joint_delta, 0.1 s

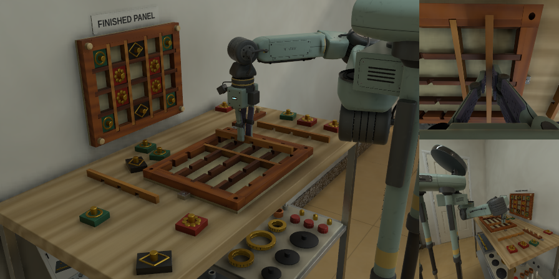R joints 73 105 -77 127 -70 91 57, 588 -37 60, 0 0 -100, 0 -100 0, 11. Torso joints 618. Base. Camera -95 995 548, 57 -73 -38, -79 -61 -3

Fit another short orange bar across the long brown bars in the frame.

R500499496500497498504489 B500500500
